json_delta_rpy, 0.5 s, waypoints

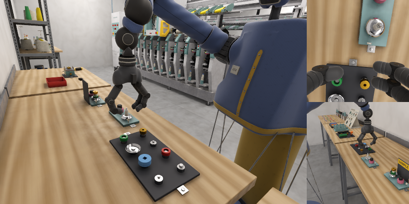R 700 54 94, -1 0 -100, -92 -38 1, 50, tips 0 -37 160, 15 35 162, -15 35 162. Camera 770 657 365, -25 -90 -36, -97 25 5

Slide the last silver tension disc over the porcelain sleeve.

{"arm": {"position": {"x": 1.4, "y": 151.0, "z": -17.1}, "rotation": {"roll": -0.2, "pitch": -0.5, "yaw": 0.1}, "thumb": {"thumb_x": 0.0, "thumb_y": -0.1, "thumb_z": -0.5}, "index": {"index_x": 0.0, "index_y": 0.6, "index_z": 0.1}, "middle": {"middle_x": 0.0, "middle_y": 0.6, "middle_z": 0.1}}}
